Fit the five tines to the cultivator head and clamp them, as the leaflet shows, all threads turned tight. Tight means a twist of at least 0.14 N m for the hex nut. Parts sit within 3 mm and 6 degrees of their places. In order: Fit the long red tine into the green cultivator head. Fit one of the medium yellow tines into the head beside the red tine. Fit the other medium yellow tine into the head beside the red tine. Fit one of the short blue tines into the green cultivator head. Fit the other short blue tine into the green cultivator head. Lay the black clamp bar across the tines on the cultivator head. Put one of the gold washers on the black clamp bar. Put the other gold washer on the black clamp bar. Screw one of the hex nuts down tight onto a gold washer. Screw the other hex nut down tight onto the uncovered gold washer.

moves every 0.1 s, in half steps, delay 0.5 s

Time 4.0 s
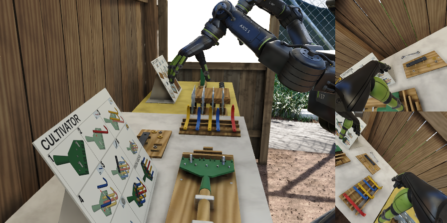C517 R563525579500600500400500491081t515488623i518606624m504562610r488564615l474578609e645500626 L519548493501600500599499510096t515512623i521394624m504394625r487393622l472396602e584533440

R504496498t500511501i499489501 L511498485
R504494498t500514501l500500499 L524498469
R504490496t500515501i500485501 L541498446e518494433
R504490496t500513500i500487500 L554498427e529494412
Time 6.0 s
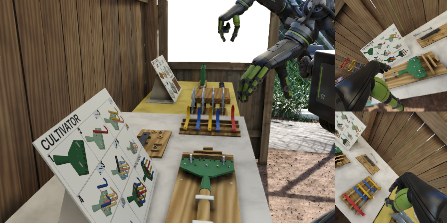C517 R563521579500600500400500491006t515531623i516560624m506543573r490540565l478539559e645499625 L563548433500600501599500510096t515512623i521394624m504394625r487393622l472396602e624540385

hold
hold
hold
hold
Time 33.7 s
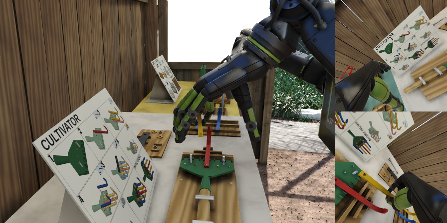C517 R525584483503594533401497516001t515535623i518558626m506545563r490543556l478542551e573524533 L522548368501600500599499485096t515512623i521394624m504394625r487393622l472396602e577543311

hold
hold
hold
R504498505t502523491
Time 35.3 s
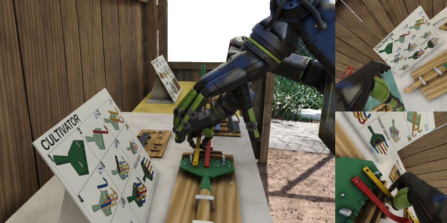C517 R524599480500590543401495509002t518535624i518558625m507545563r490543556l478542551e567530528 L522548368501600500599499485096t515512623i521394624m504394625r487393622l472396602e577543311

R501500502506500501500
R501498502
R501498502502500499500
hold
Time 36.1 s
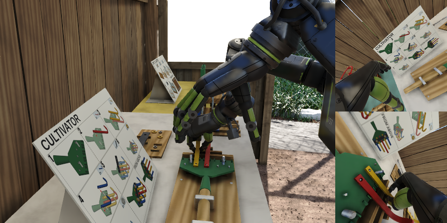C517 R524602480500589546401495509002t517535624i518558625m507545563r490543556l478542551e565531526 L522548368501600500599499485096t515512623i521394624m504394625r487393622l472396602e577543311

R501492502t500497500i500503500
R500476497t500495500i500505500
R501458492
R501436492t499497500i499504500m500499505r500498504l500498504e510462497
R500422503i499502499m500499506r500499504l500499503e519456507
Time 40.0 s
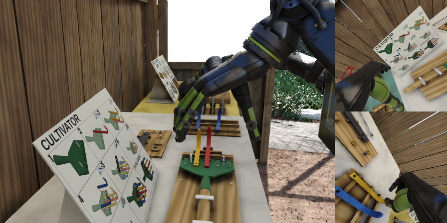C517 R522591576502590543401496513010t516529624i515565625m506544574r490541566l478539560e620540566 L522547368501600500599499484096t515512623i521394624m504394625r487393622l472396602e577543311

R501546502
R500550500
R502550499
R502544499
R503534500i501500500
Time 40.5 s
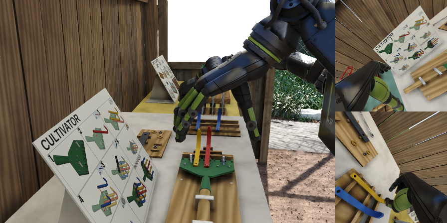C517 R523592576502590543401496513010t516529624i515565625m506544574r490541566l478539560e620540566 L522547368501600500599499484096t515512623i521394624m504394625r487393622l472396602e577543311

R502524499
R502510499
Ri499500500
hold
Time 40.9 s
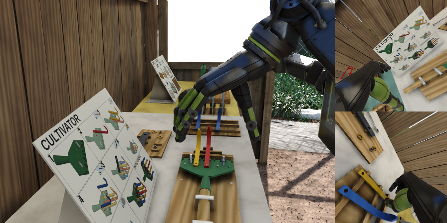C517 R523605576503590543401496514010t516529624i515565625m506544574r490541566l478539560e618543566 L522547368501600500599499484096t515512623i521394624m504394625r487393622l472396602e577543311

hold
hold
Rt499504500i500495500
hold
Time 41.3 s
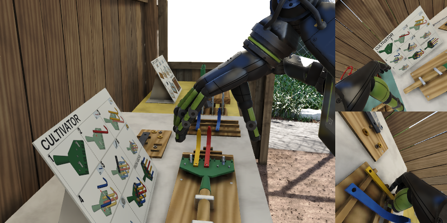C517 R523609576503590543401496514010t516529624i516565625m506544574r490541566l478539560e618544566 L522547368501600500599499485096t515512623i521394624m504394625r487393622l472396602e577543311

Ri501494500
Rt500503501i501494500
Rt501503501i501494500
Rt500501500i500497499
Rt501506497i501493497m500500498r500500499l501501499
Rt501511495i502489495m501500497r500500497l501500497
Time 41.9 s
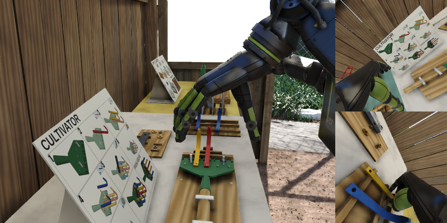C517 R523609576503590543401496514005t515532624i515560626m506544574r490541566l478539560e618544566 L522547368501600500599499484096t515512623i521394624m504394625r487393622l472396602e577543311

Rt501513495i502488495
Rt501513496i502489496m500500497r500500497l501500497
Rm500500497r500500497l501501497
Rm500500497
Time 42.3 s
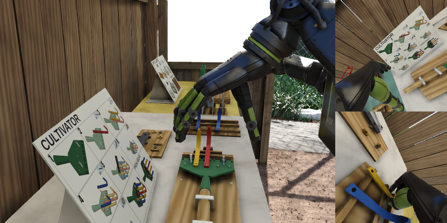C517 R523609576503590543401496514004t515532625i516558626m506544574r490541566l478539560e618544566 L522547368501600500599499484096t515512623i521394624m504394625r487393622l472396602e577543311

Rm500500497r500500497l500500498
Rt502515495i502486495m500500497r500500497l500500498
R502486499t503523492i504478491m500500497l500500498
R500470497t503524491i504477490m500500497r500501497l500501498
R499446493t503525490m500500497
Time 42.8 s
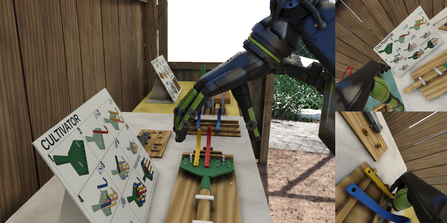C517 R523609576503590543401496514002t515533624i517557625m506544570r490540562l479540555e618544566 L522547368501600500599499484096t515512623i521394624m504394625r487393622l472396602e577543311

R501428489i505476489l500501499
R503410479m500501498r500501499l500501499e507476499
R504404468e503472497
R509414445e496472495
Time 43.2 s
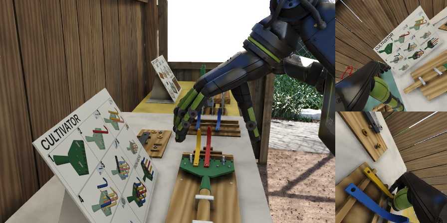C517 R523608576503590543401496514002t515534624i516557625m506544566r490540559l479540553e618544566 L522547368501600500599499484096t515512623i521394624m504394625r487393622l472396602e577543311

R514432423497502500500r499501499
R519458407
R521480397497502500500
R522492396494502499500
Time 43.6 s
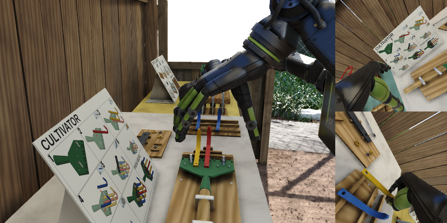C517 R522589572502590543401496514002t515534624i516557625m507545563r490542557l478541551e620539566 L522547368501600500599499484096t515512623i521394624m504394625r487393622l472396602e577543311

R522496396
R521498394494502499500e458474483
R521498394493502501500e454468479
R522498396493502501500e449468473
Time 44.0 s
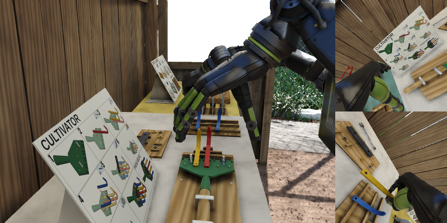C517 R526579553502591541401495516002t515534624i516557625m507545563r490542556l478541551e617535565 L522547368501600500599499485096t515512623i521394624m504394625r487393622l472396602e577543311

R522498396494502499500e442470468
R522496396494502499500e436470460
R522498396494502499500e433470454
R522498396494500499500e431468445
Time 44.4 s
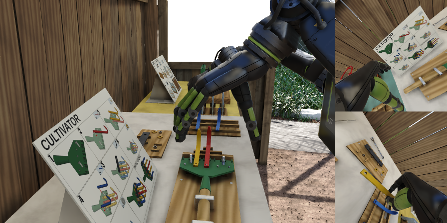C517 R530579530502593537402496517002t515534624i516557625m507545563r490542556l478541551e608530562 L522547368501600500599499484096t515512623i521394624m504394625r487393622l472396602e577543311

R522500396494500499500e429472437
R521512400e427480428
R520530408497502500500e427492425
R515550430
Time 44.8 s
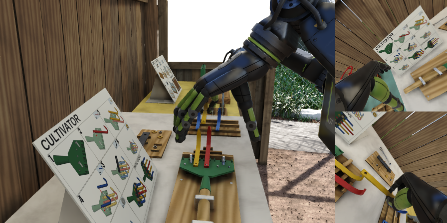C517 R534579510502594534402496518002t515534624i516557625m507545563r490542556l478541551e598525556 L522548368501600500599499485096t515512623i521394624m504394625r487393622l472396602e577543311

R510562455
R506560479
R505544496
R504522502
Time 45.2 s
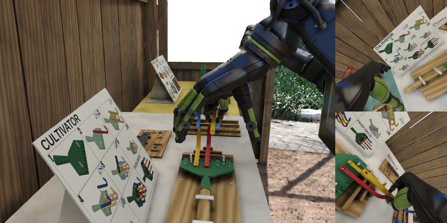C517 R539583484503595531402496519002t515534624i516557625m507545563r490542556l478541551e579519538 L522548368501600500599499485096t515512623i521394624m504394625r487393622l472396602e577543311

hold
hold
hold
hold
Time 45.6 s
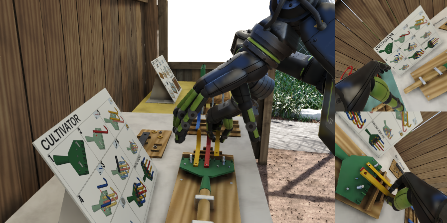C517 R540595478503595531402497519002t515534624i516557625m507545563r490542556l478541551e570525531 L522548368501600500599499485096t515512623i521394624m504394625r487393622l472396602e577543311

R501498502
hold
R503498503
hold
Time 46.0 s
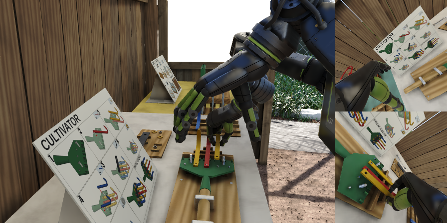C517 R540596478503595531402497519002t515534624i516557625m507545563r490542556l478541551e570526531 L522548368501600500599499484096t515512623i521394624m504394625r487393622l472396602e577543311

hold
hold
R504508499513498500500
R506516495524498501500
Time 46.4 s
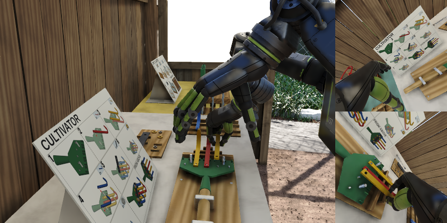C517 R540596478503595531402497519002t515534624i516557625m507545563r490542556l478541551e570526531 L522548368501600500599499485096t515512623i521394624m504394625r487393622l472396602e577543311

R502516496518500500500
R500512500e492500484
R502510506
R504508505
R503506500500500500500
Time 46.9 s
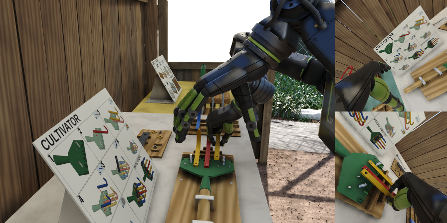C517 R540597478503594534402496518002t515534624i516557625m507545563r490542556l478541551e569526529 L522548368501600500599499484096t515512623i521394624m504394625r487393622l472396602e577543311

R503504497504500499500
R502502499506500501500
R501502502504500499500
R503500503
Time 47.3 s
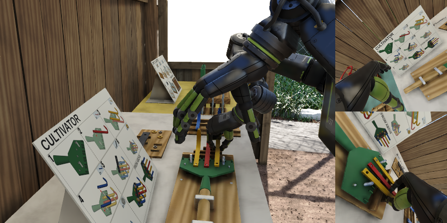C517 R540600478503591542402495518002t515534624i516557625m507545563r490542556l478541551e566526524 L522548368501600500599499485096t515512623i521394624m504394625r487393622l472396602e577543311

hold
hold
hold
R503498500503500500500
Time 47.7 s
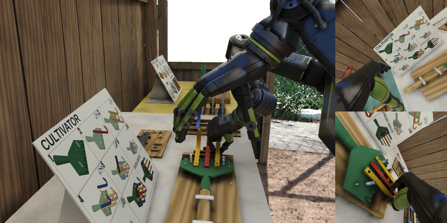C517 R540602478503590544402494518002t515534624i516557625m507545563r490542556l478541551e564527522 L522548368501600500599499484096t515512623i521394624m504394625r487393622l472396602e577543311

R506498501
R504498499506500501500
R503498497507500499500
R503498500507500499500e494490484
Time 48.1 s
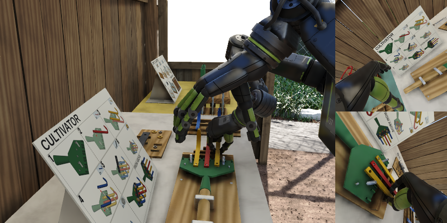C517 R540602478503589544402495518002t515534624i516557625m507545563r490542556l478541551e564527522 L522548368501600500599499485096t515512623i521394624m504394625r487393622l472396602e577543311

Re499484483
R503498503503500500500e500482484
R501498502503500500500e500484484
Re499490490
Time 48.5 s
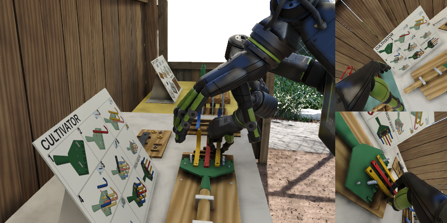C517 R540602478503588548402494518002t515534624i516557625m507545563r490542556l478541551e564527520 L522548368501600500599499484096t515512623i521394624m504394625r487393622l472396602e577543311

hold
hold
hold
Rt501513496i502488495
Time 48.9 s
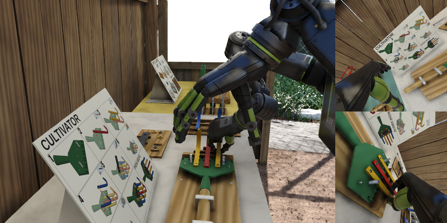C517 R540602478504586551402494517002t515534624i516557625m507545563r490542556l478541551e563524516 L522548368501600500599499485096t515512623i521394624m504394625r487393622l472396602e577543311

R503496503t501500500i500499500
Rt500498500i500502500
R501492502t500496500i500504500
R503478497t499496500i499506500m500500502r500499502l500499502
R502458493t499497500i499506500m500498506r501497503l500499504
R502436493t500499500m500499504r500498506l500499503e523444496
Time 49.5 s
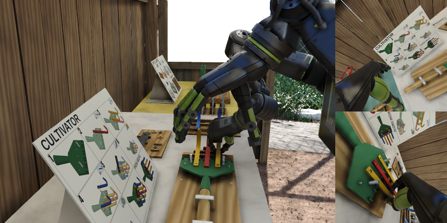C517 R540602478504586551402494517002t515534624i516557625m507545563r490542556l478541551e563523516 L522548368501600500599499484096t515512623i521394624m504394625r487393622l472396602e577543311

R501418502m500499507r500499504l501499505e538424499
R504418530m500500505r500500503e552436537
R508434563497498500500m500500505r500500502l501499504e563464575
R510462590494498499500r500500502e570490600
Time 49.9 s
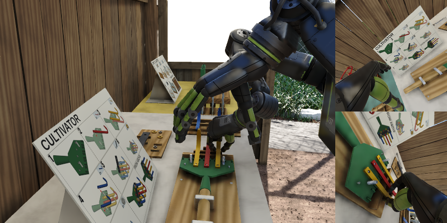C517 R541599477504586551402494517009t515529624i515562626m507545564r490542557l478541552e564521516 L522548368501600500599499484096t515512623i521394624m504394625r487393622l472396602e577543311

R508484603494498499500m499500502r500500502e575510606
R509496607494498499500r500500502l500500501e581536612
R509498607493498501500r500500502
R511498610493498501500
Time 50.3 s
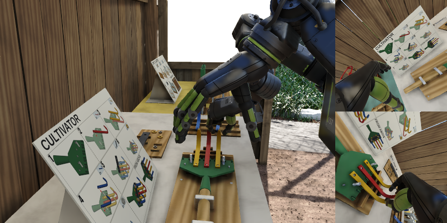C517 R540584479503586551402494517010t515529624i515565625m507543571r490540562l479540557e571510519 L522548367501600500599499485096t515512623i521394624m504394625r487393622l472396602e577543311

R515498612493498501500
R520498611493496501500
R522498611493496501500e628576557
R525498609493498501500
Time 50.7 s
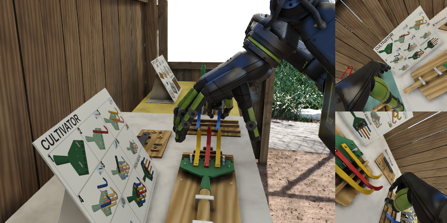C517 R542580502503589546401495516010t515529624i515565626m506543574r490540565l479539559e593515548 L522548368501600500599499484096t515512623i521394624m504394625r487393622l472396602e577543311

R526498606494498502500
R526500603496498501500
R523506600496498501500
R520524590
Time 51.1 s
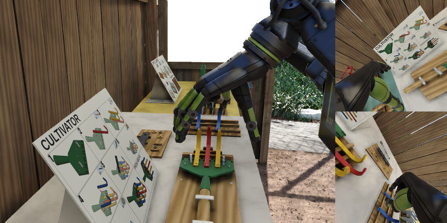C517 R545579523502591542401496514010t515529624i515565626m506543574r490540566l479539560e613526562 L522548368501600500599499484096t515512623i521394624m504394625r487393622l472396602e577543311

R517540577
R510546546500500500500
R505546519
R503526503
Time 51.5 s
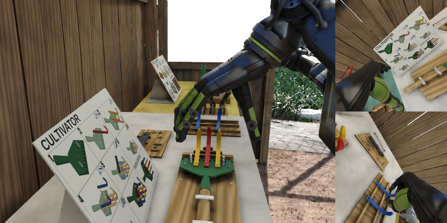C517 R550580547501593537401496512010t515529624i515565626m506543574r490540566l479539560e638544568 L522547368501600500599499484096t515512623i521394624m504394625r487393622l472396602e577543311

R500506500
hold
hold
hold
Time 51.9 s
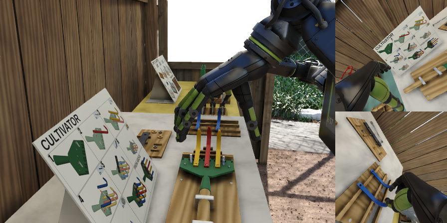C517 R554587563500594535401496512010t515529624i515565626m506543574r490540566l479539560e649556566 L522547368501600500599499485096t515512623i521394624m504394625r487393622l472396602e577543311

hold
R500498497
R499498496
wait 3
R502514499499504498500t500499500
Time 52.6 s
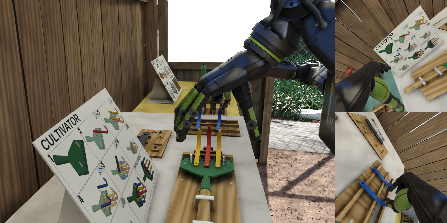C517 R554591563500593535401496512010t515529624i515565626m506543574r490540566l479539560e651556566 L522547368501600500599499484096t515512623i521394624m504394625r487393622l472396602e577543311

R502532499499506498500
R502546499498510501500
R502552499498512501500
R502550499
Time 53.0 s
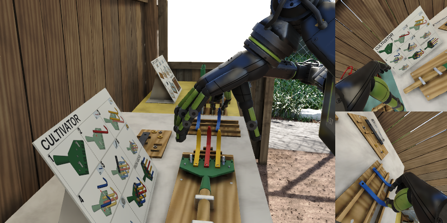C517 R554591563500593535401496512010t515529624i515565626m506543574r490540566l479539560e650556566 L522547368501600500599499484096t515512623i521394624m504394625r487393622l472396602e577543311

R502544499500504500500e495486504
R502534499
R500524500
R500510500
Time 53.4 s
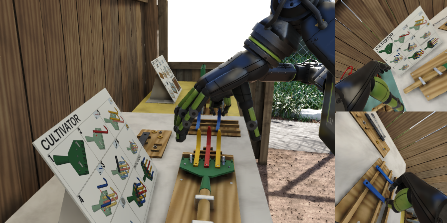C517 R555599563502594534402496518011t515528624i515565626m506543574r490540566l479539560e650556566 L522547368501600500599499484096t515512623i521394624m504394625r487393622l472396602e577543311

hold
hold
hold
Rt500504500i500495500
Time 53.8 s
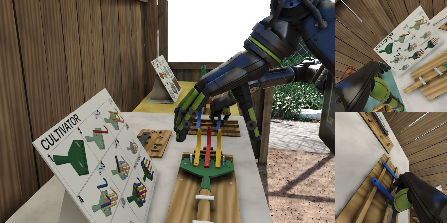C517 R555609563504594534402496520011t515528624i515565626m506543574r490540566l479539560e649553566 L522547368501600500599499485096t515512623i521394624m504394625r487393622l472396602e577543311

hold
Ri501494500
Rt500503500i501494500
R500500500t500503501i500499500
Rt500501500
Rt500504499i500494498
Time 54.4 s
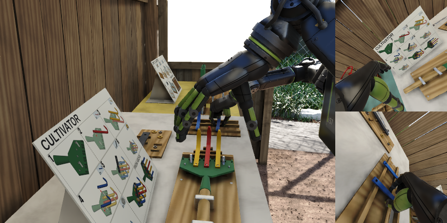C517 R555609563503594534402496520009t515530624i515563626m506543574r490540566l479539560e649553566 L522547368501600500599499484096t515512623i521394624m504394625r487393622l472396602e577543311

Rt501508497i502489496m501500497r500500498l500500498
Rt501511496i502485495r500500497l501500497
Rt501512496i502487496m500500497
Rt501513496m500500497r500500497l501501497
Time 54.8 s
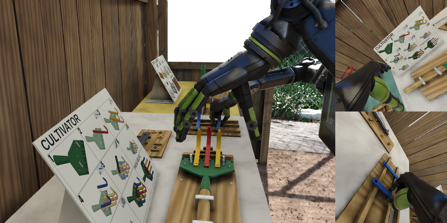C517 R555609563503594534402496520004t515532624i516559626m506544574r490540566l479539560e649553566 L522547368501600500599499484096t515512623i521394624m504394625r487393622l472396602e577543311

Rm500500497r500500497
Rm500500497l500500498
Rm500500497r500500497l500500498
hold
R499492498t502520493i503482492m500500497r500501498l500501498
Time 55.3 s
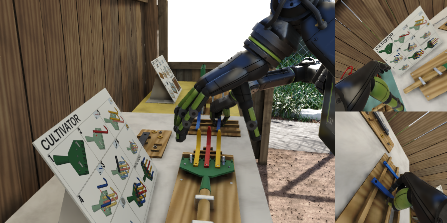C517 R555609563503594534402496520003t515533624i516557625m507544571r490540563l479539557e649553566 L522547368501600500599499484096t515512623i521394624m504394625r487393622l472396602e577543311

R500480497t503525490i505477489m500500497r500501498l500501498
R499460496
R499440493t503526490i505477489m500501498r500501498
R496420485m500501498l500501499
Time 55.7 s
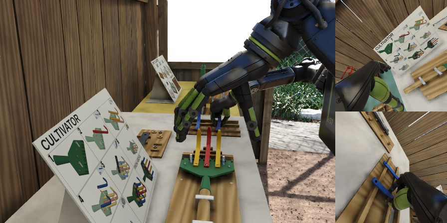C517 R555609563503594534402496520003t515533624i516556625m506544567r490540559l479540554e649553566 L522547368501600500599499484096t515512623i521394624m504394625r487393622l472396602e577543311

R494406477
R487408459r499502499
R474424438502498499500
R465448420504498499500
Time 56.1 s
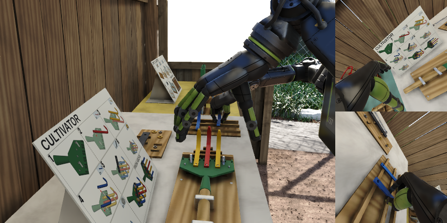C517 R555601562503594534402496520002t515533624i516556625m507544564r490541557l478541552e649553566 L522547368501600500599499485096t515512623i521394624m504394625r487393622l472396602e577543311

R459470407506498498500
R458488402506500498500e390434487
R457496401506500498500e383436475
R458498402509498498500e383440462
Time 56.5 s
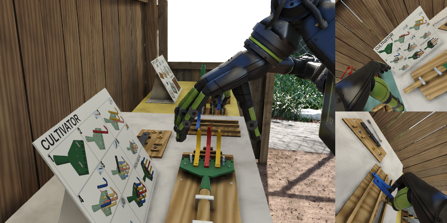C517 R552585555503594534402496520002t515533624i516556625m507545563r490542556l478542551e645550567 L522547368501600500599499485096t515512623i521394624m504394625r487393622l472396602e577543311

R458500400509498498500e380446449
R459498401507498499500e385454437
R458498400507496499500e390462427
R457498401507496499500e397470419
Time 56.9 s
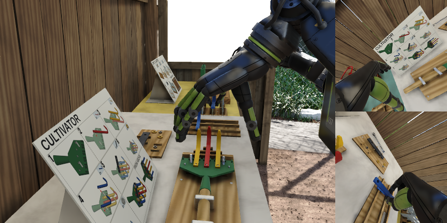C517 R543579536504592538402496519002t515533624i516556625m507545563r490543556l478542551e624538567 L522547368501600500599499484096t515512623i521394624m504394625r487393622l472396602e577543311

R457498401507498499500e404478413
R459498401e415484407
R461500403504498499500e425490404
R460508405504498499500e432500403
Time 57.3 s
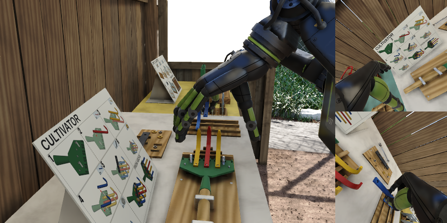C517 R534579514504590544402496517002t515533624i516556625m507545563r490543556l478542551e598526556 L522547368501600500599499484096t515512623i521394624m504394625r487393622l472396602e577543311

R461524410503498500500e439514405
R470544426e450526422
R480562451
R491566476
